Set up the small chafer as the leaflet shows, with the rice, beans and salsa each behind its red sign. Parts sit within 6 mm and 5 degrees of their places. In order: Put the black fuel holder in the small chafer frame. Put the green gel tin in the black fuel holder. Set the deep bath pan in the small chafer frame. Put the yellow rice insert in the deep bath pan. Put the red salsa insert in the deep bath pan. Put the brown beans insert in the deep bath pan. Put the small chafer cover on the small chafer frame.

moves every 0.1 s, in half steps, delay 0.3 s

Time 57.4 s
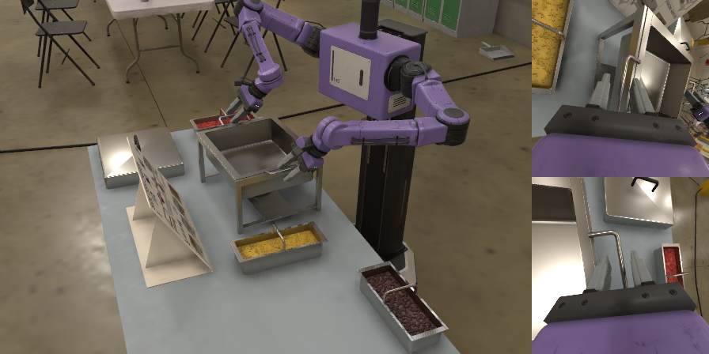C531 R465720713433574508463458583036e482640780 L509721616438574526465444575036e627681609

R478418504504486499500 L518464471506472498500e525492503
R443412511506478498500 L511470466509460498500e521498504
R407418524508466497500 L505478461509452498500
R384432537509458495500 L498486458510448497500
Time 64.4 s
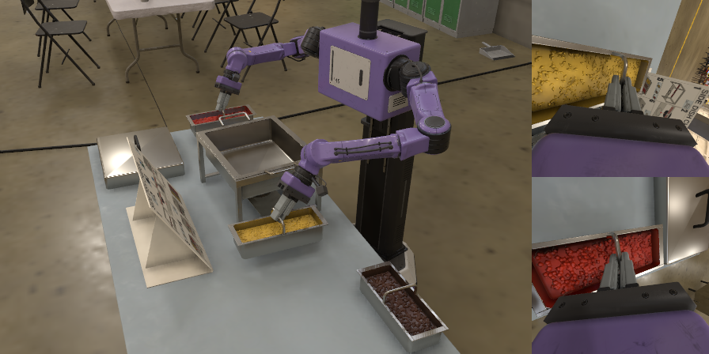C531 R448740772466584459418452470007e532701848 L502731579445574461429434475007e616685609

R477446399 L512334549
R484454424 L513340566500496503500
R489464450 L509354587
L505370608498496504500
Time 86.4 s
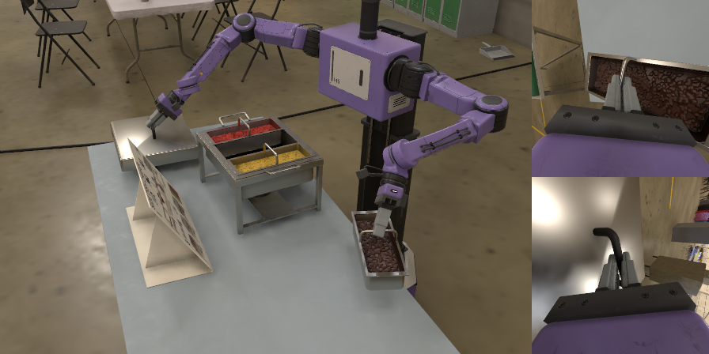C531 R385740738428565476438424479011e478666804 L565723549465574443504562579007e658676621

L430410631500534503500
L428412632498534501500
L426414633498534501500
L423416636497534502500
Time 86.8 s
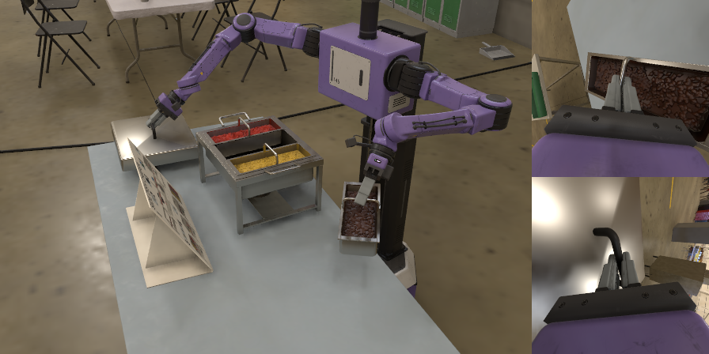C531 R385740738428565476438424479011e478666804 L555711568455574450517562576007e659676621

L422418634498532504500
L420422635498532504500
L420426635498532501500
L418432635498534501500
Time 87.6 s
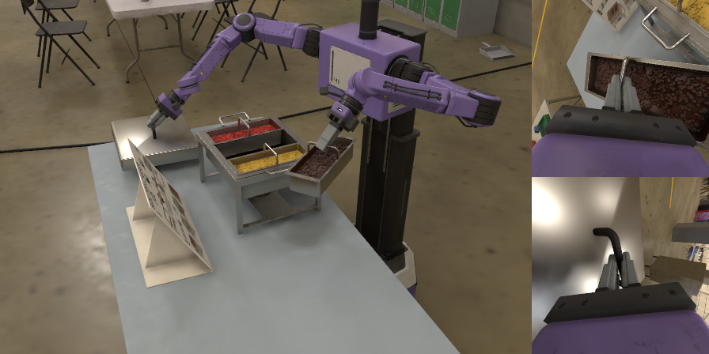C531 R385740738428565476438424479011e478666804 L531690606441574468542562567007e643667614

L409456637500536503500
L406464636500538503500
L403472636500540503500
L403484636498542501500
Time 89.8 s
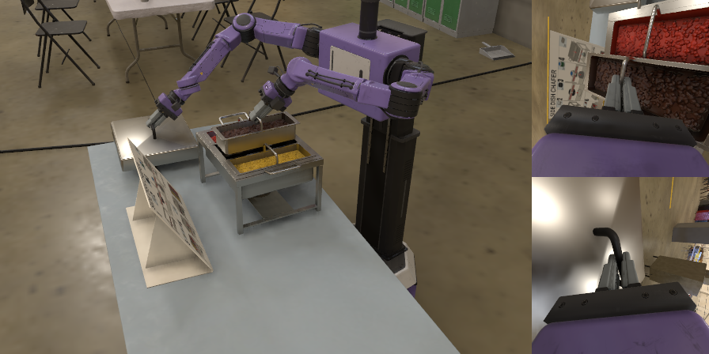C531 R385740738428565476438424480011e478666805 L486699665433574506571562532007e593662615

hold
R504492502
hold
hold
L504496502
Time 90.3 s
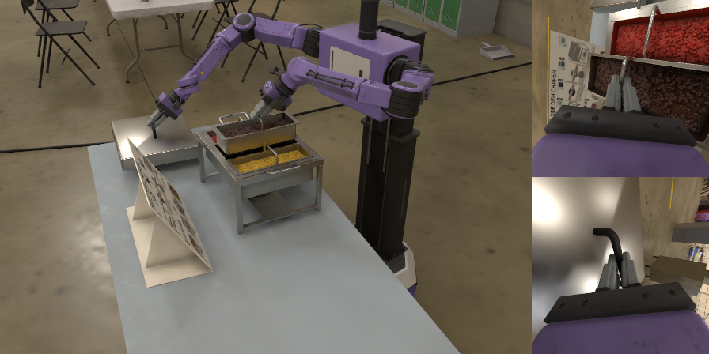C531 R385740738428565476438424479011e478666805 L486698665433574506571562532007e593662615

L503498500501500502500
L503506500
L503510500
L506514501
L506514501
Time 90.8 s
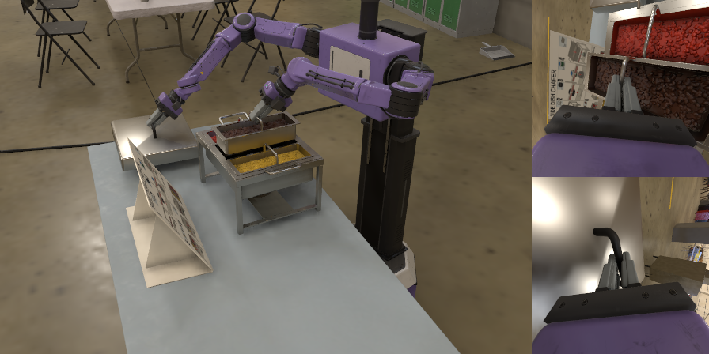C531 R385740738428565476438424480011e478666805 L486699665433574506571562533007e593662614

L506510501
L506506501
hold
hold
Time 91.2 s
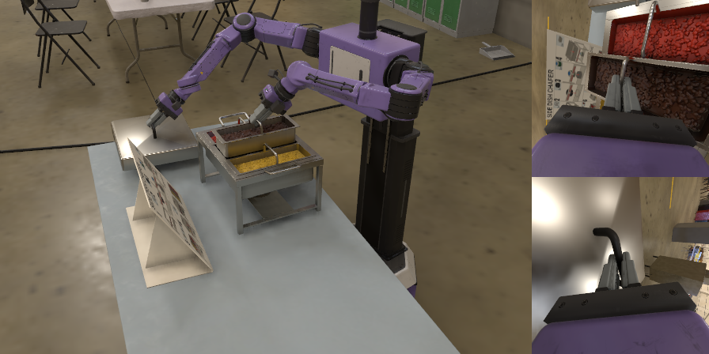C531 R385740738428565476438424480011e478666805 L486702665433574507571562533007e593664614

hold
hold
L506494501501498502500
L506498501
L506506501
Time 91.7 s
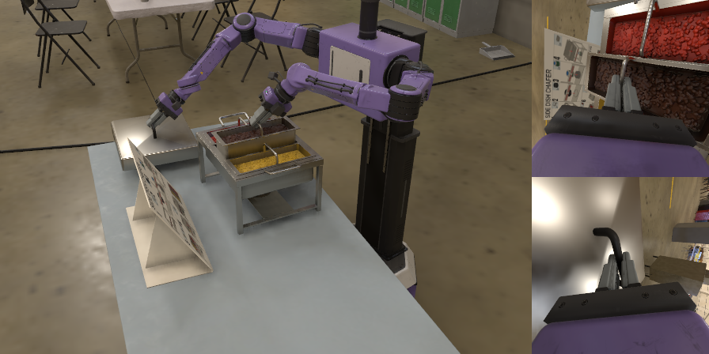C531 R385740738428565476438424480011e478666805 L486703665433574507571562533007e593664614

L506514501
L506524501
L506534501500500500500
L506542501
L507544502
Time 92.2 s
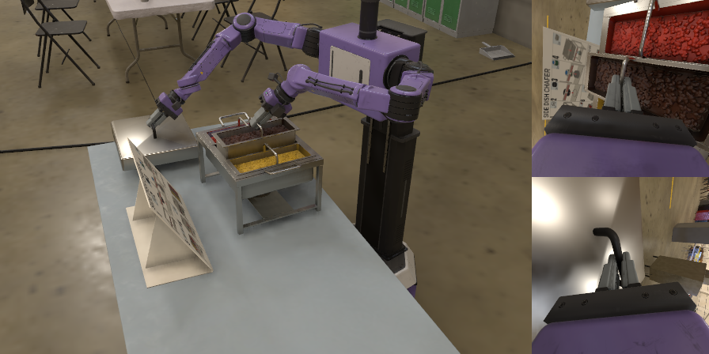C531 R385740738428565476438424480011e478666805 L486705665433574506571562534007e593665614

L506534501
L507526502
L506514501
L506508501
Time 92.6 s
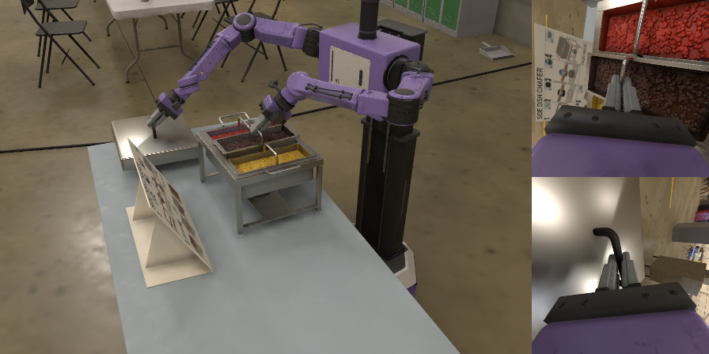C531 R385740738428565476438424479011e478666805 L486711665433574506571562534007e592667614

hold
hold
hold
R503478500 L504502502500500500528
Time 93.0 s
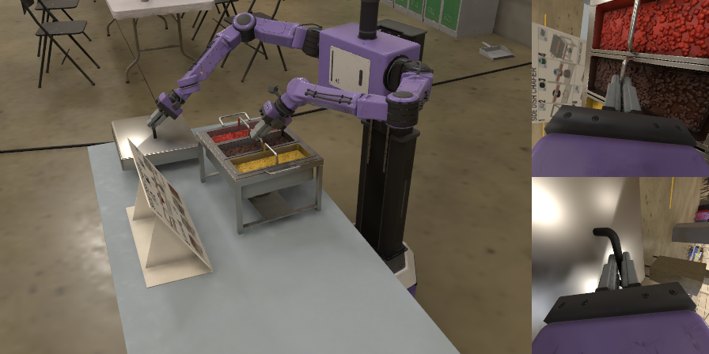C531 R385740738428565476438424480011e478666805 L486715665433574506571562534007e592669614

R504456499 L506502501
R506420495 L506500501
R510392490 L507498499
R514368479498498501500e517458522 L514488499
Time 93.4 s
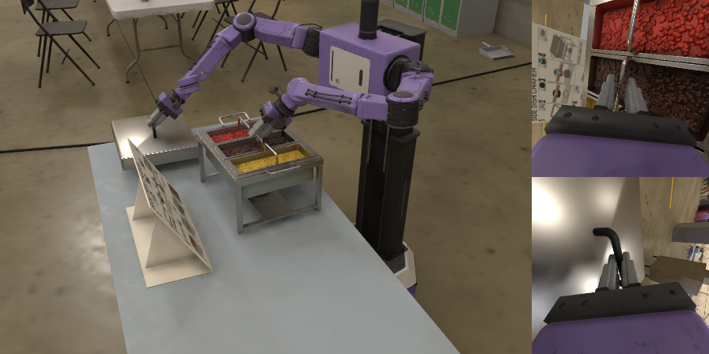C531 R385738738428565476438424479011e478665805 L486715665433574506571562534035e592669614

R522356470e518456519 L524476494
R534352459e517456515 L541458481
R545354450 L556444464e566484481
R557360440498496501500 L565440434e591488477
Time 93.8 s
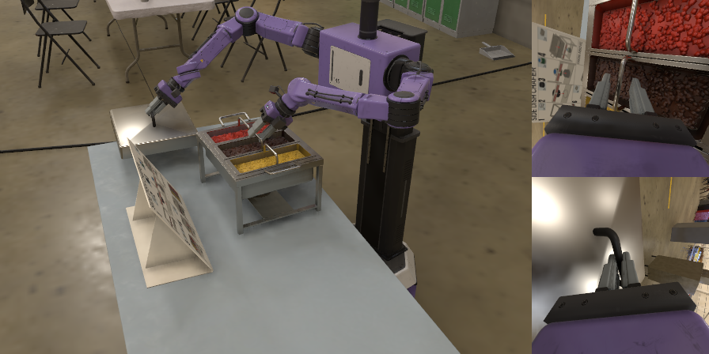C531 R387722736428565476438424479011e480660808 L487715665433574506571562534035e593669613

R570370433 L571444409e605498479
R582382426 L567452387e613500483
R594392422500496503500 L561464374
R605408421500496503500 L552476365
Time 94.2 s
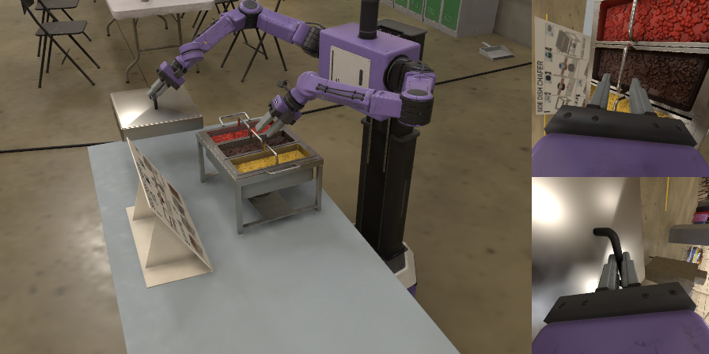C531 R394702729428565475438424479011e483653809 L495706658433574506571562534035e605667610

R614422419500494503500 L546484360
R623438420 L539492358
R629450418498494501500 L533496357
R633460420 L528502357
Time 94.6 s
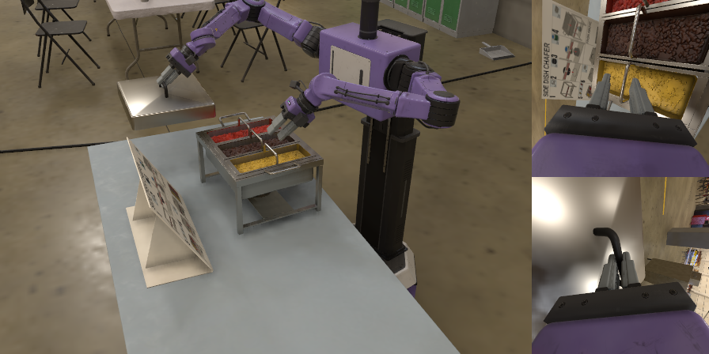C531 R406689719428565474439424478011e484647808 L503702641433574506571562534035e617667609

R634470418 L522506359
R637478419498496501500 L515508369
R636486417 L507510385
R636492417500494500500 L504510411
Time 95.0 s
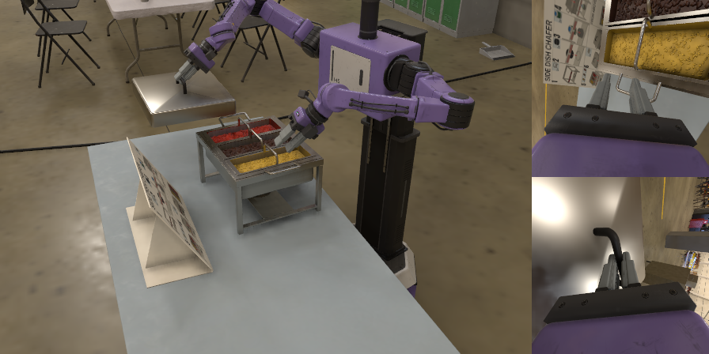C531 R424682708429564473440424477011e486640804 L508702620433574506571562534035e628669610

R636498417 L500508434
R635502416500494500500 L499504460
R633504414
R631508411498494501500 L501500492
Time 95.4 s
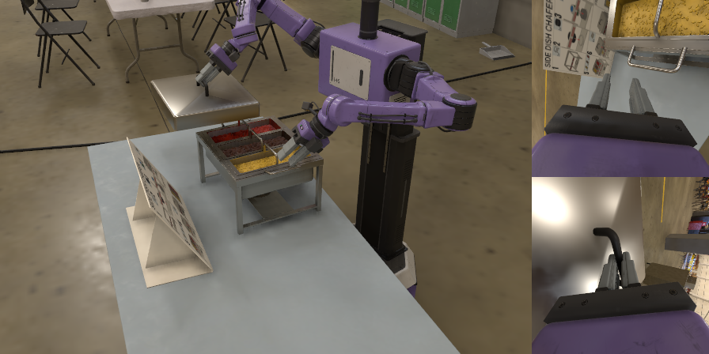C531 R444680696429564471440423477011e489633796 L509703604433574507571562534035e630670610

R628510411
R624516406
R619522405501494502500
R606532412
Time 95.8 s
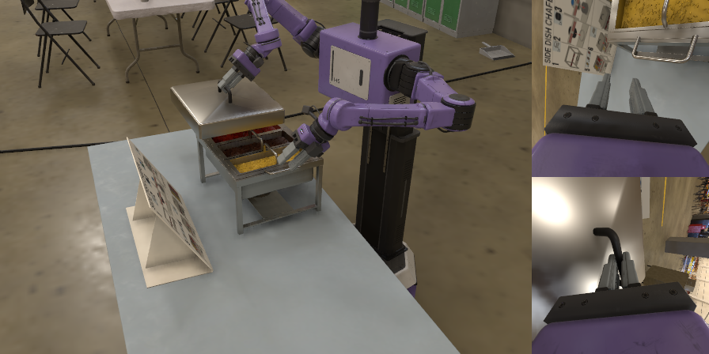C531 R463681683429564470440423476011e492627782 L509704600433574506571562534035e629670610

R589540423
R564552445
R540560466
R519562485
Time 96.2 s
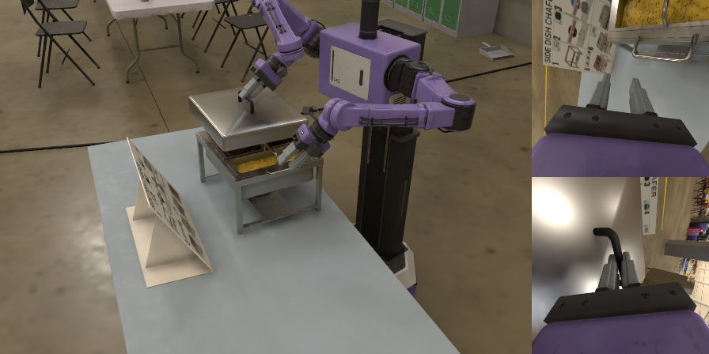C531 R481686668430564469441423474011e498624762 L509704599433574506571562534035e629670610

R506554495
R503536500
R501518502
hold
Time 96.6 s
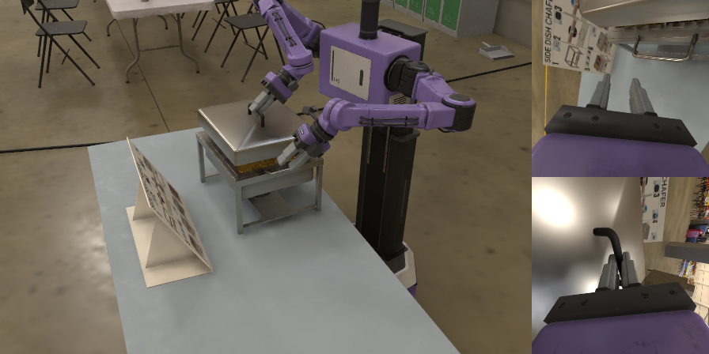C531 R486694664430564469442423474011e499626755 L509704600433574506571562534035e629670610

hold
R501498502
hold
hold
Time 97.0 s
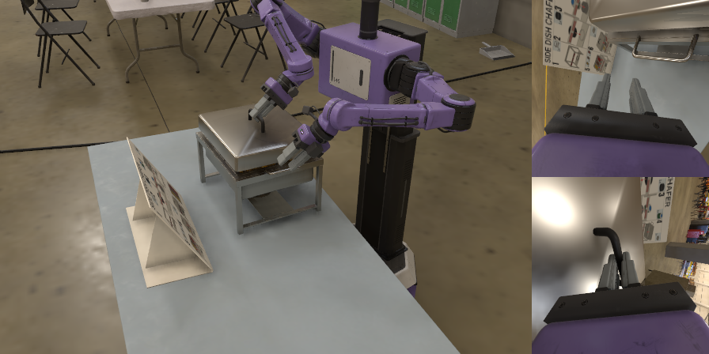C531 R486698664430564469442423474011e499628753 L509704600433574506571562534035e629670610

hold
R501498502
R500498500 L498500501
hold
hold
R501498502
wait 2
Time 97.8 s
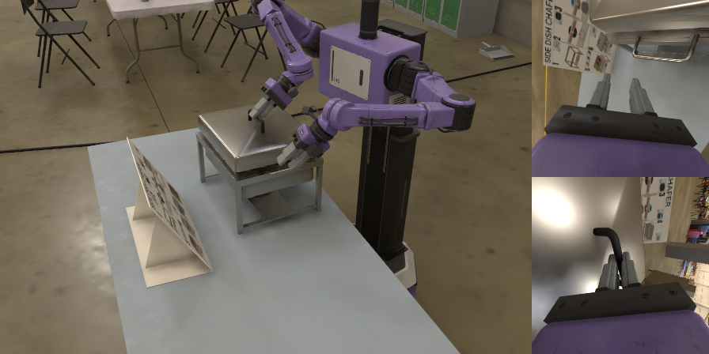C531 R486698663430564469442423474011e499628753 L509704600433574506571562534035e628670610

R501498502497500500500
R500502500499500498500
R500508500
R500510500
R501512502
R501510502
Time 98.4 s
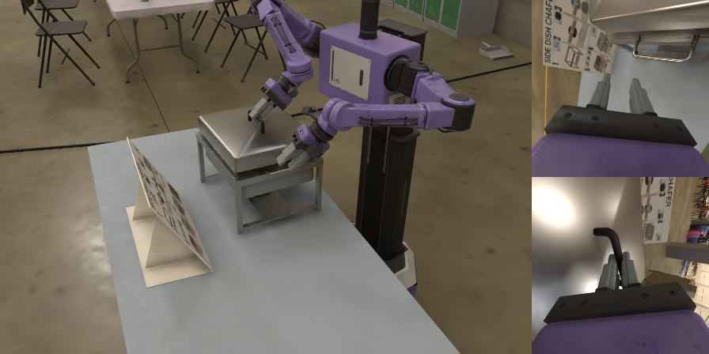C531 R486698663430564468441423474011e498628753 L509704600433574506571562534035e628670610

R501512502
R501512502
R501510502
R503506500499500498500
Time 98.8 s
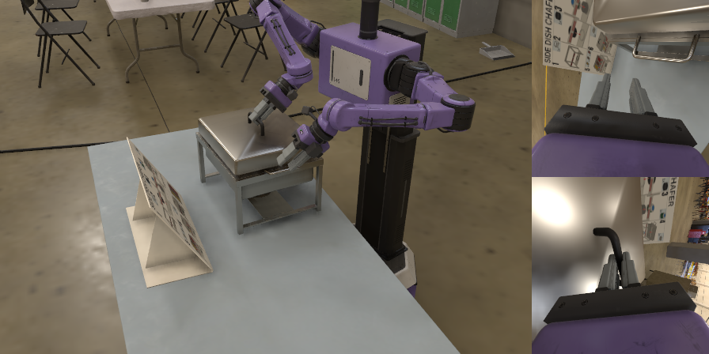C531 R486701663431565468441424474011e498629752 L509704600433574506571562534035e628670610

hold
R501498502500500500500
hold
hold
hold
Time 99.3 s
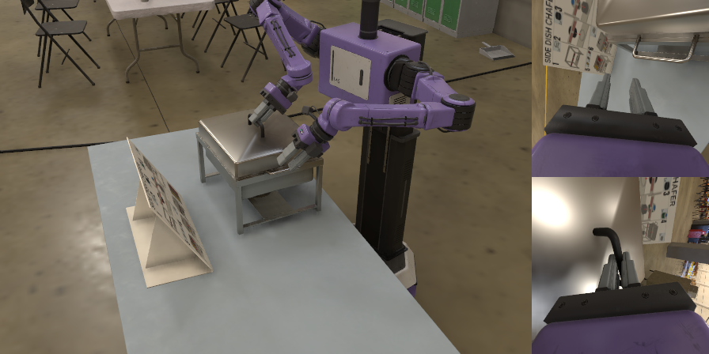C531 R486702663431565468441424474011e498630751 L509704600433574506571562534035e628670610

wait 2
R503496500499500498525
R503498500
R504498502
R504498502
R509490505
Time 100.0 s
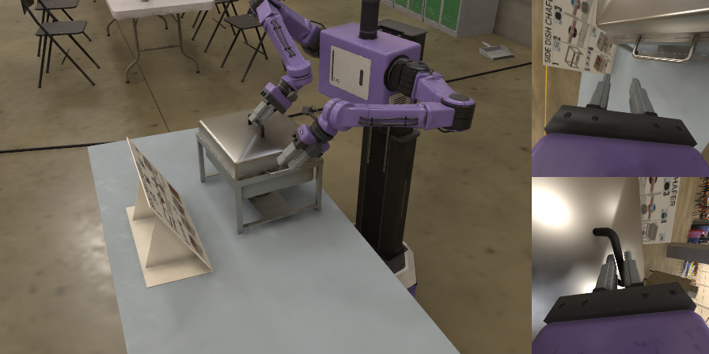C531 R486701663431565468441424474036e498630752 L509704600433574506571562534035e628670610

R517480509
R522460521
R519442534
R501420550
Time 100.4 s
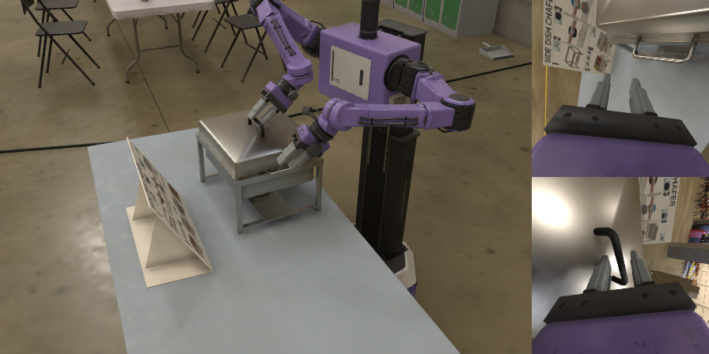C531 R487701664431565468440424474036e498629752 L509704600433574506571562534035e628670610

R476410564
R442412573
R415424576
R393442571
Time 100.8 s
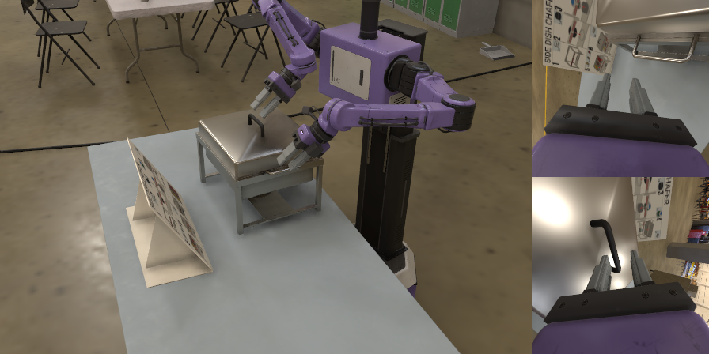C531 R488691670431565468441424474036e498624760 L509704600433574506571562534035e628670610

R381458562
R384470550
R393478538
R414484524
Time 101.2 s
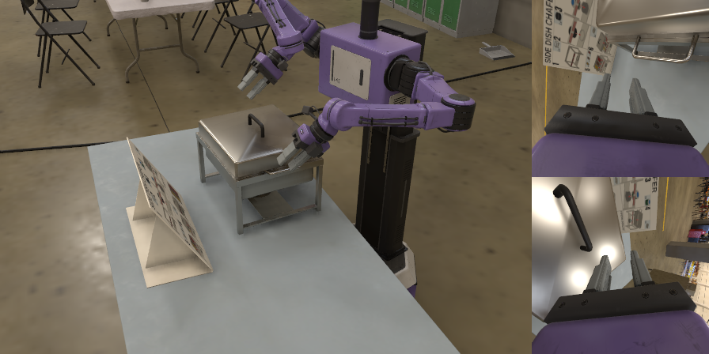C531 R477681679431565468440424474036e496623773 L509704600433574506571562534035e628670610

R435488515
R461492508
hold
hold
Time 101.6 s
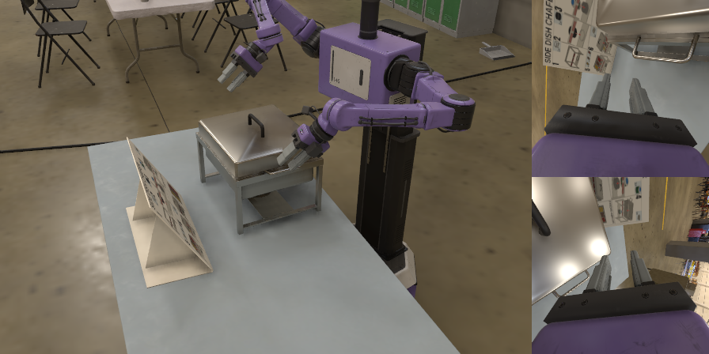C531 R460678685431565468440424474036e492627785 L509704600433574506571562534035e628670610

hold
hold
hold
hold
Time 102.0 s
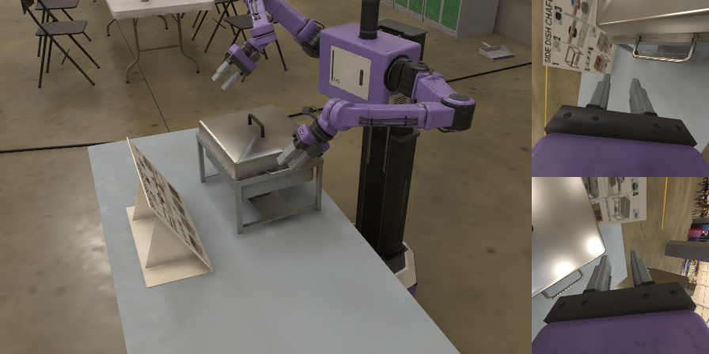C531 R458677685431565468440424474036e491627785 L509704600433574506571562534035e628670610

hold
hold
hold
hold
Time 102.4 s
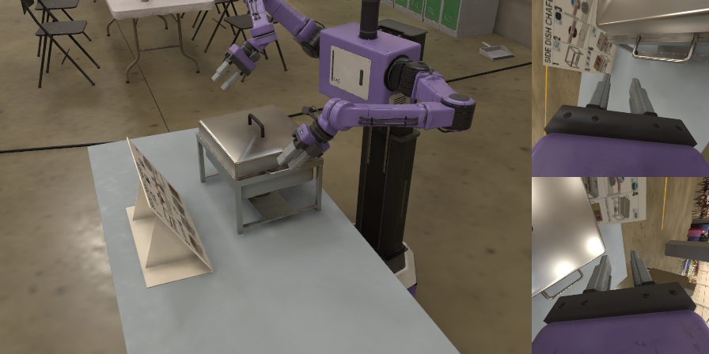C531 R458677685431565468440424474036e491627785 L509704600433574506571562534035e628670610

hold
hold
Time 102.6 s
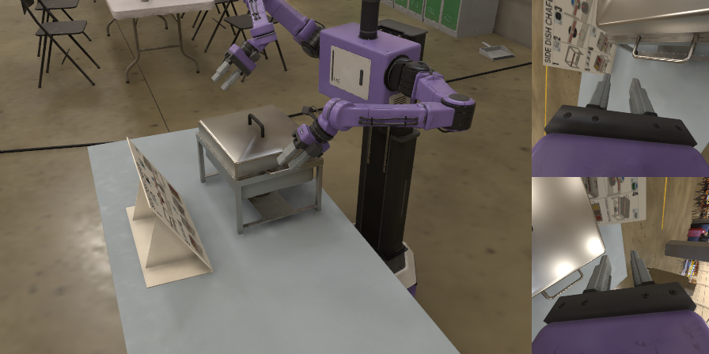C531 R458677685431565468440424474036e491627785 L509704600433574506571562534035e628670610

hold
R500500500
done
